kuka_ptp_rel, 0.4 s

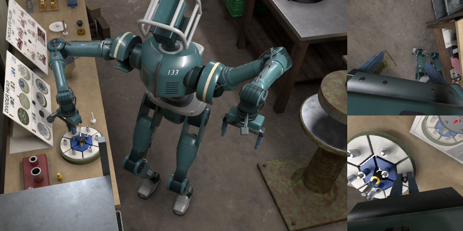R joints 71 73 -82 119 -100 84 56, 375 -319 57, 0 0 -100, -18 -98 0, 15. L joints 2 135 9 88 135 -100 5, 354 434 414, 0 0 -100, 0 -100 0, 110. Torso joints 380. Base. Camera 1233 568 1426, -62 -28 -73, -45 89 4

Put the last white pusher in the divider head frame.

R: PTP_REL {A1 -0.09, A2 -0.01, A3 -0.03, A4 -0.06, A5 -0.06, A6 -0.09, A7 -0.02}
R: GRIP(51.0)
